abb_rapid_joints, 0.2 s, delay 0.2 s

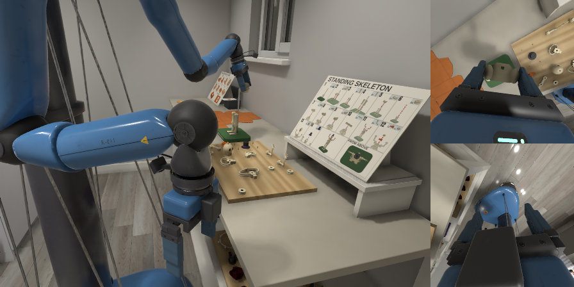R joints 5 -20 125 0 -105 18, 306 -235 138, -1 0 -100, -38 -92 0, 94. L joints 65 35 83 17 -104 103, 384 718 295, 35 8 -94, -28 -94 -18, 69. Torso joints 765. Base. Camera 381 -577 466, -11 93 -35, 99 12 2
T_ROB_R: MoveAbsJ [4.8,-19.8,124.7,-0.1,-105.2,17.8], vmax, fine, tool0;
T_ROB_R: g_MoveTo 94.0;
T_ROB_L: MoveAbsJ [65.0,34.6,82.7,16.8,-103.7,103.0], vmax, fine, tool0;
T_ROB_L: g_MoveTo 69.4;
Set_torso [765.5];
Set_base [0.0,0.0,0.0];

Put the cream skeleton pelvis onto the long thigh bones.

T_ROB_L: MoveAbsJ [71.4,34.6,83.0,20.6,-101.6,118.2], vmax, fine, tool0;
T_ROB_L: g_MoveTo 59.4;
Set_base [-0.1,0.2,0.0];
